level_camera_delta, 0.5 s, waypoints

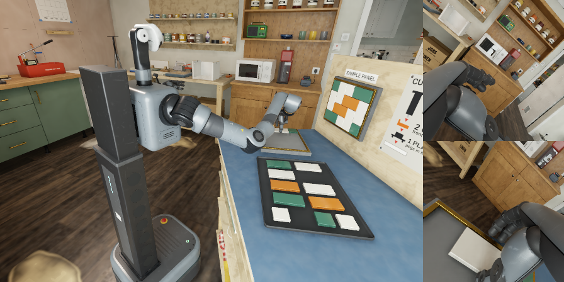R 413 469 1135, 2 100 8, 12 -8 99, 58, tips 16 9 124, 27 84 125, 6 84 125, -13 41 66. L -191 298 1397, 99 15 3, 2 7 -100, 96, tips 17 13 122, 29 -106 123, 6 -107 125, -18 -107 121. Base. Camera 509, 1 45 89, 100 -2 0

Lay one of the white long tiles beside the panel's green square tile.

R501500505t501501500i500500500m500500500r500500500 L500500500 B500500500
